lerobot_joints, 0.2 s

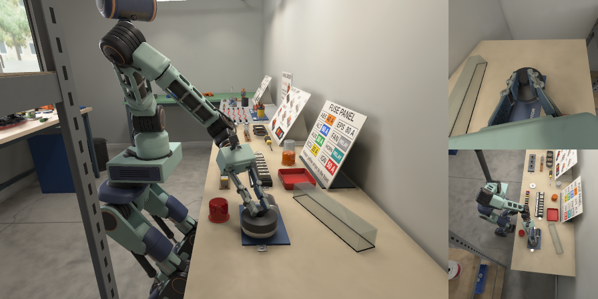R joints 83 43 63 134 -130 62 -50, 446 -363 879, 43 -70 -57, -85 -52 0, 24. Torso joints 256. Camera 436 -971 1239, -11 94 -32, 99 11 -3
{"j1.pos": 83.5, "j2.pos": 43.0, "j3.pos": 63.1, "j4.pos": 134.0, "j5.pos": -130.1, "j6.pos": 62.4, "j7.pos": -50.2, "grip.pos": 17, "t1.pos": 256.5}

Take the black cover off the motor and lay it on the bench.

{"j1.pos": 84.3, "j2.pos": 41.5, "j3.pos": 64.0, "j4.pos": 134.2, "j5.pos": -128.9, "j6.pos": 61.4, "j7.pos": -50.7, "grip.pos": 0, "t1.pos": 256.5}
